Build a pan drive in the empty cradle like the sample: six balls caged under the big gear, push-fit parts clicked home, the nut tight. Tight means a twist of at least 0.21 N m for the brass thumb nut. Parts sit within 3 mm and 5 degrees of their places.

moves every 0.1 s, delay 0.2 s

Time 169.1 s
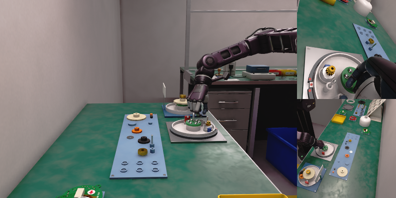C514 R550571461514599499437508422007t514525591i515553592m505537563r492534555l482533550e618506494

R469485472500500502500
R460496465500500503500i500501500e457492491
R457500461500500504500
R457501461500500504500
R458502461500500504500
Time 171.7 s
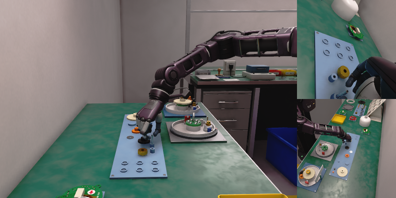C514 R504576420500600500437500422009t514524591i515555592m505537563r492534555l482533550e570509471

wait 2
Rt500505500i500495500
hold
Ri500495500
R501499499i501495500
Ri501495500
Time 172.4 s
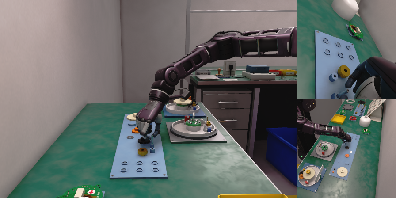C514 R503577420500600500437500422004t514528591i515552592m505537563r492534555l482533550e570509471

Rt500502500i500495500
Rt500503500i500495499
Rt500504500
Rt501501499i501498499
Rt501503497i501496497m500500497r500500498l501500498
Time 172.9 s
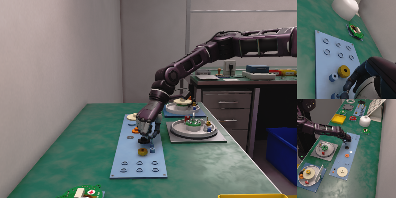C514 R504577420500600500437500422000t514530591i516545592m505537563r492534555l482533550e570509471

hold
Rt501505498i501495498r500500497
Rm500500497l500500498
Rr500500498
Rt500504498m500500497r500500498l500500498
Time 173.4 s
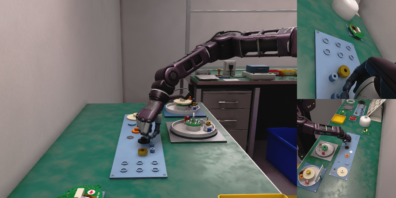C514 R503577420500600500437500422000t515531590i516544592m505537560r492534553l483533548e570509471

hold
Ri500495497m500500497r499501498l500501498
hold
R502499499
hold
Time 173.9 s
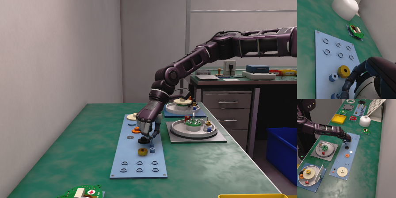C514 R503577420500600500437500422000t515531590i517545592m505537556r492534550l482533545e570509471

Rm500501500r500501499l500501499
hold
hold
R501495500
R501490500
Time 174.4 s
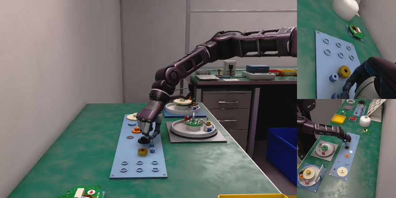C514 R504577420500600500437500422000t515531590i516545592m505538554r491535549l482535544e570509471

R501485499
R501483499
R501488499
hold
hold
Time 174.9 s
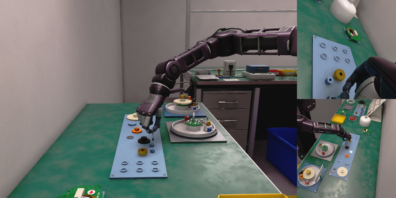C514 R504571420500600500437500423000t515531590i516544592m505538554r492535548l482535544e571507472

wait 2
R501491500
R504481502
R512471508500500501500e515481513
R521468516499500501500
R531470526
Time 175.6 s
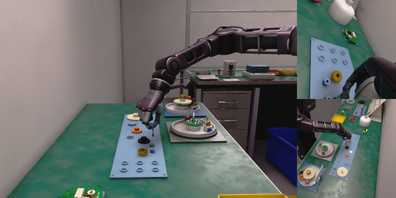C514 R504567421499600500437499422000t515531590i516544592m505538554r492535548l482535544e572505473

R538476532499500500500
R542484535499500501500
R543489536
R544496537499500500500e554505522
R544500537499500500500e556506518
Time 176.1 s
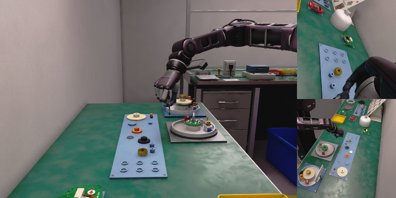C514 R519555434497600498437497423000t515531590i516544592m505538554r492535548l482535544e590499486

R543506537
R542512536499499500500
R537519532499499500500
R531525526499500501500
R520526516
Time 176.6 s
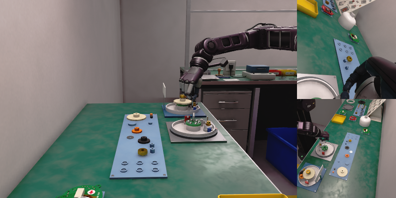C514 R541556453496600496437494423000t515531590i516544592m505538554r492535548l482535544e618503494

R510522507
R502513502
hold
hold
hold
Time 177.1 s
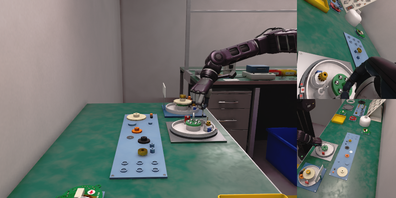C514 R550566460495600495437493423000t515531590i516544592m505538554r492535548l482535544e628506494

hold
hold
R499500498
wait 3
R500500500499500500500
R500501501498500500500
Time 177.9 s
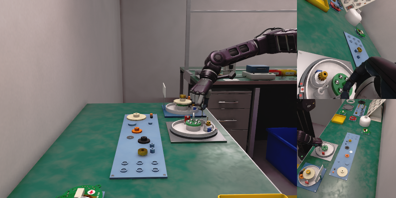C514 R550567460495600495437493423000t515531590i516544592m505538554r492535548l482535544e627506494

R500502501498500500500t500503499i501495496
hold
R500502499
R500503499
R500505499
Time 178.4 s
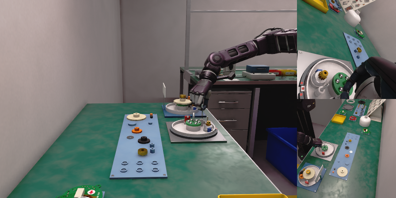C514 R550567461495600493437491423000t515531590i516544591m505538554r492535548l482535544e627506494

R500505499
R500506499
R500506499
R500498499
R500496499
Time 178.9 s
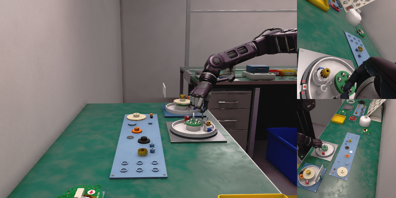C514 R550570461495600493437491423000t514530590i516544591m505538554r492535548l482535544e626507494

hold
hold
hold
hold
Rt501505498i501496499
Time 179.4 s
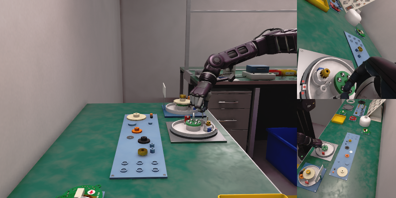C514 R550569461495600493437491423000t514530591i516544591m505538554r492535548l482535544e626507494

hold
R500500499
R500502499
R500504499
R500505499
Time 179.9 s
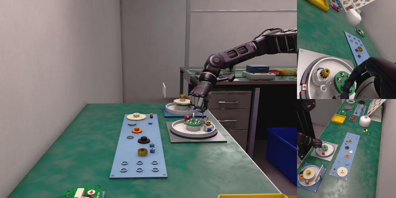C514 R550569461495600493437491423000t514531591i517544592m505538554r492535548l482535544e626507494

R500506499
R500499499
hold
hold
hold
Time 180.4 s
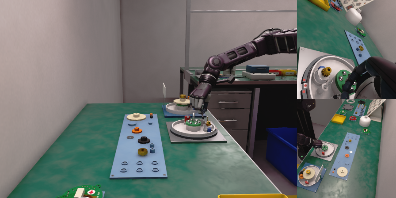C514 R550570461495600493437491423000t514531590i517544592m505538555r492535548l482535544e626507494

R500500499
hold
Rt501503498
Rt500501499i500498499
Rt500499500i500501500
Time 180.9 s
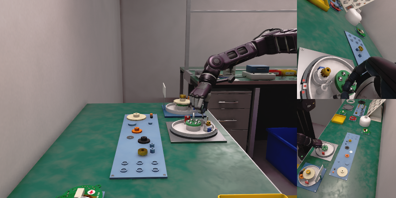C514 R550570461495600493437491423000t514531591i517544592m505538555r492535548l482535544e626507494

Rt500497500i500503500
Rt500495500i500505500
Rt500493500i499509500m500499503r500500502l500500501
Rt500497500m500500505l500498504
Rm500499506r500499505
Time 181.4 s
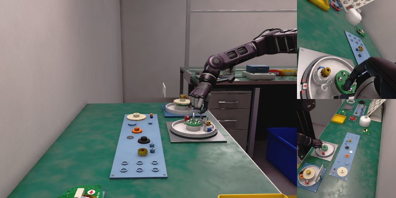C514 R550570461495600493437491423003t514527590i516547592m505538555r492535548l482535544e626507494

Rt500501500i499501499l500499502
Rm500500503r500499504l501500501
Rr500500502l501500501
Rr500500502
Rl500500501
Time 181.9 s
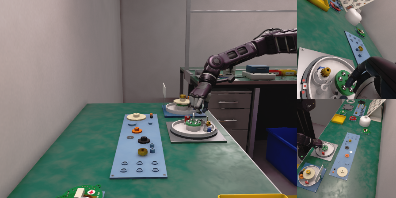C514 R550570461495600493437491423007t514525590i515553591m505537561r492534554l482533547e626507494

Rl500500501
Rl500500502
R500499499
R500494499
R500487499
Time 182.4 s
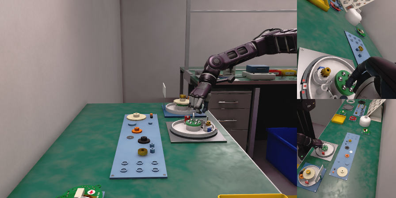C514 R550570461495600493437491423007t514525590i515553591m505537562r492534556l482533550e626507494

R500483499
R500483499
R500489499
hold
hold
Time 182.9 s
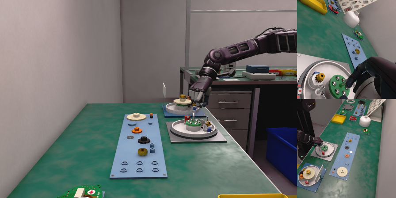C514 R550564461495600493437491423007t514525590i515553591m505537562r492534556l482533550e628506494

hold
Rt503501501i500502501m500500501
Rt519510502i498515507m499500511r500500502
Rt534524496i500542506m498519536r499505526l500500511
Rt537539485i502557493m498561540r495538545l495515532
Rt522546475i506547486m499587513r494576531l486550533
Rt501542472i507524487r495579503l482565513
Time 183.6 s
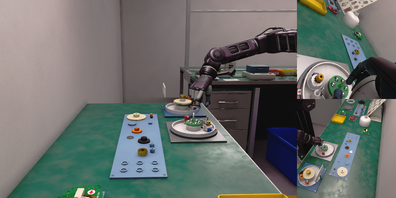C514 R550563461495600493437491423008t532533593i513570599m505538577r491533562l482532553e628506494

Rt490527482i506508494l486553491
Rt491511493m500509492l496520490
Rt498496505i497485512m500490507r500502498l500505496
Rt496483511i492458522m500450515r501467514l502486508
Rt488471511i493434519m501420493r504428502l509455508
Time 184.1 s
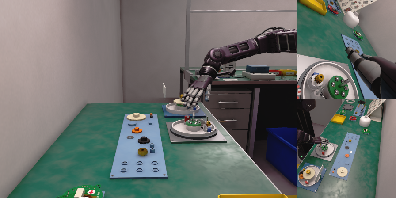C514 R550563461495600493437491423022t550586562i522617585m503624590r486617587l465598577e628506494

Rt476463503i498439507m502429465r506424472l515438484
Rt474467495i501460498m500462461r505453457l513452468
Rt483479494i500488498m500490478r502485467l509480468
Rt491489498i500498499m501498494
Rt496498497i500498499m501499496r500499495
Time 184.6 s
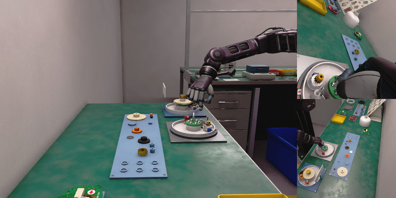C514 R550563461495600493437491423000t528549572i515545606m505538571r491536570l478535568e628506494

R499499500498501500500t498498498i500497499l500500497
R496498501495503500500i500496499
R494499503491506499500m500500499
R492504503488508499500t499499500i500499500
R494510503486509500500
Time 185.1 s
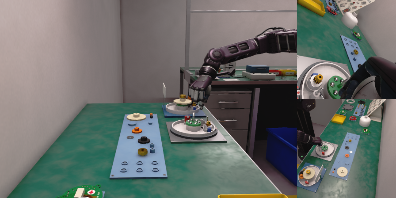C514 R549563461495599490436489424000t518538568i514541605m506536563r491534556l481532551e628506494

R496513502485510500500
R498513502485510501500
R499513501486509502500
R500511501489508502500
hold
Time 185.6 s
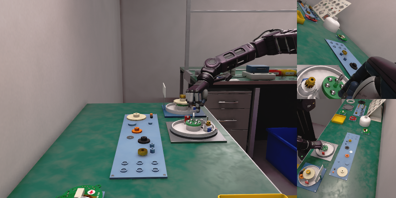C514 R547567462492594467425473440000t518537568i515540604m505536563r491534555l481532550e627508494

hold
hold
R500500499
R499502499
R499504499
R500505499
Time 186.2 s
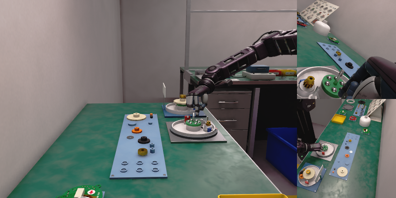C514 R546570462487590459421466449000t517537568i515540604m505536563r491534555l481532550e627509494

R500506499
R500506499
R500506499
R500505499
R500505499
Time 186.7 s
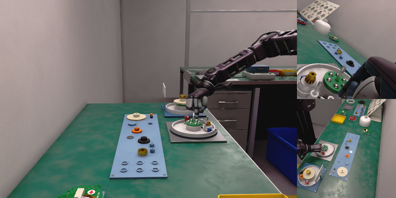C514 R546573462488590459421466448000t517537568i515540604m505536563r491534555l481532550e625509494

R500506499
R500506499
R500506499
R500505499
R500505499
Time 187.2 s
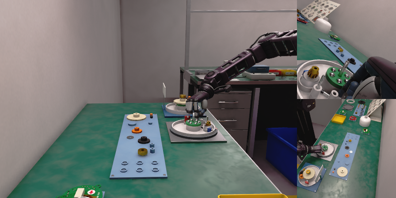C514 R546576462488590459421466448000t517537568i515540604m505536563r491534555l481532550e624510494

R500505499
hold
R500501499
R500500499
Ri500501500
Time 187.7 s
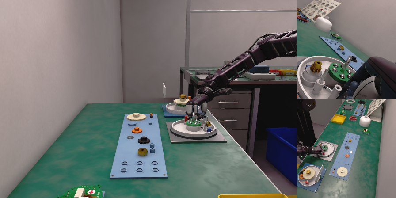C514 R546579462488590459421466448000t517537568i515540604m505536563r491534555l481532550e623511494

hold
hold
hold
Ri500502501
Ri500501501
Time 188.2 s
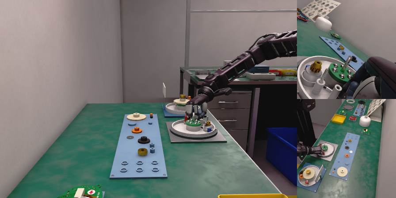C514 R546579462487590459421466448000t517537568i515538604m505536563r491534555l481532550e623511494

R500499499501499500500
R500498498504498503500i499501500
R500497498507496505500
R501497497509495507500
R501497498508495506500i500499500
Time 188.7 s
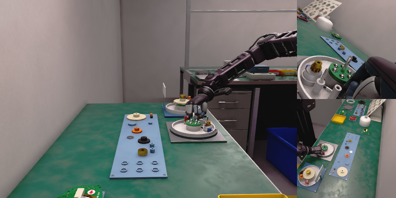C514 R546578462487591461423466447000t517537568i515539604m505536563r491534555l481532550e624511494

R500498498505497504500
Ri500500501
hold
hold
R500500499
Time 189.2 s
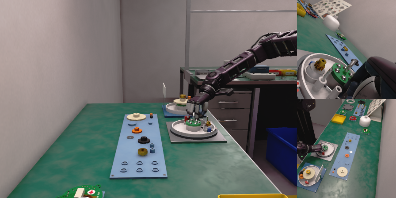C514 R546578462482593470429466439000t517537568i515539604m505536563r491534555l481532550e625510494

R501502499
R501505499
hold
hold
R500499499
hold
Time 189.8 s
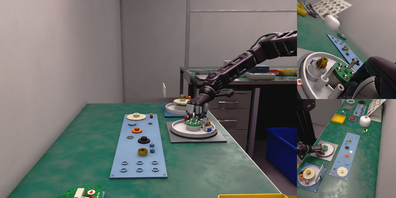C514 R546579462482593469429466439000t517537568i515539604m505536563r491534555l481532550e625511494

hold
hold
Ri499502501
hold
hold
R500501500501500500500
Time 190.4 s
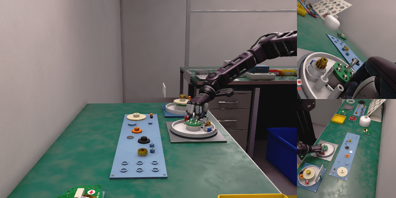C514 R546578462482593469429466439000t517537568i515540604m505536563r491534555l481532550e625511494

hold
R499500501
R499500503i500499500
R499500504
R499501503
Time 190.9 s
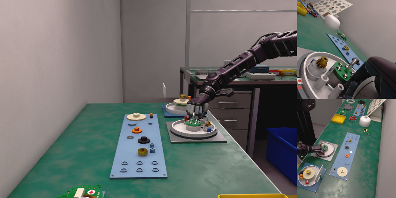C514 R546579462482594470429466438000t517537568i514541605m505536563r491534555l481532550e625511494

R499500503
R499500503
R499500503
R499500502
hold
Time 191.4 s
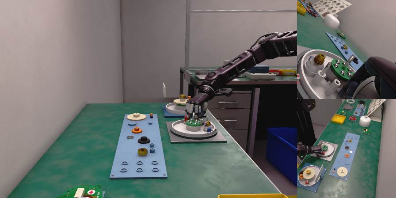C514 R546579464482594470429466438000t517537568i514540605m505536563r491534555l481532550e625511494

hold
hold
R500499499
R500498499500501501500
R501497500498502501500
R501498500496503501500
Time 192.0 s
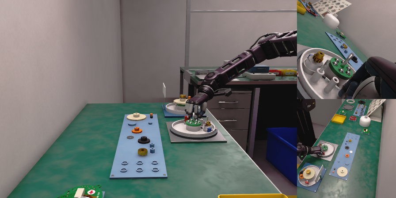C514 R546579465482594470429466438000t517537568i514540604m505536563r491534555l481532550e624511494

R500499499495503501500
R500499499495503501500
R500500499495503501500
R500499500494504501500
R500499500494504501500
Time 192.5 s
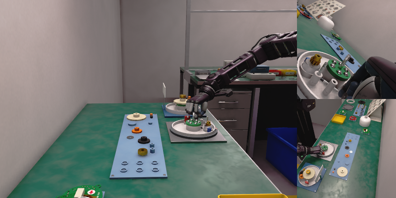C514 R546578465479591465427461444000t517537568i514540604m505536563r491534555l481532550e626512494

R501499499496503501500
R500500497e507510498
R499500495
R499500494
R498499493
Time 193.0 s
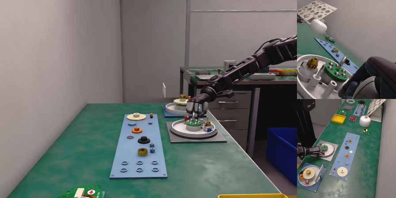C514 R546578465475588460425456451000t517537568i514540604m505536563r491534555l481532550e630518493

R499500492
R499500494
hold
hold
R500499499
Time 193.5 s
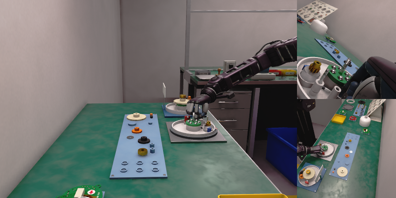C514 R545578462475588460425456451000t517537568i514540604m505536563r491534555l481532550e630518493

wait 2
R499500498499500500500
R498500498e502509498
R498502498e501509498
R499504499e500506499
Re500504499
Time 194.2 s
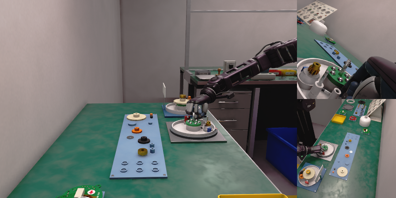C514 R545578462475588459425456451000t517537568i514540604m505536563r491534555l481532550e630519493

hold
hold
R500501499
Ri500501500
hold
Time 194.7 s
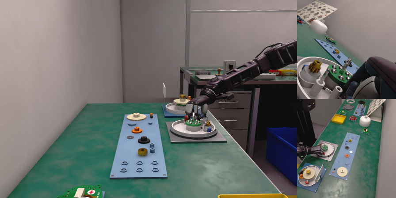C514 R545579461475588459425456451000t517537568i515540604m505536563r491534555l481532550e630521492

hold
hold
Ri500501500
R500501499
R500503499500500499500
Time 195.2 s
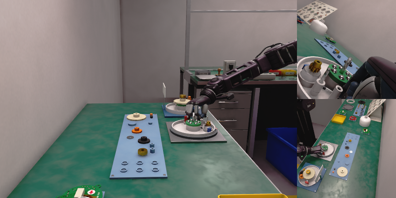C514 R545579462475588459425456451000t517537568i515538604m505536563r491534555l481532550e630521492

R499504499
R500500499500500500500
Ri499502501
R499500499i499503501
Ri499504501
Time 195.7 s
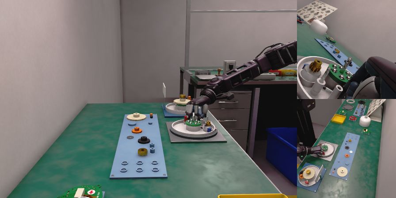C514 R545579462475588459425456451000t517537568i515538604m505536563r491534555l481532550e630522492

Ri499505501
hold
Ri499505501
hold
hold
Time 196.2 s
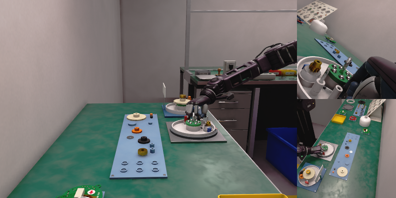C514 R545579462475588459425456451000t517537568i515539604m505536563r491534555l481532550e630522492

R499500499501500499500i499505501
R499500500
R498500501
Ri499505501e502507498
hold
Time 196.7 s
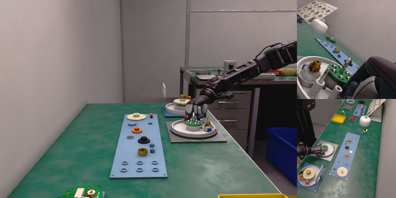C514 R545579462476588459424457451000t517537568i514540605m505536563r491534555l481532550e630521492

hold
R499500500
hold
hold
hold
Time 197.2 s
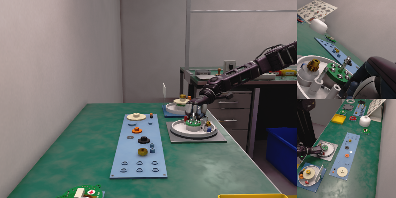C514 R544579462476588459424457451000t517537568i514541605m505536563r491534555l481532550e630523492

R500499499500500501500
hold
R500498498i499505501
R500497497e501501500
R501498497i500502500e503503499
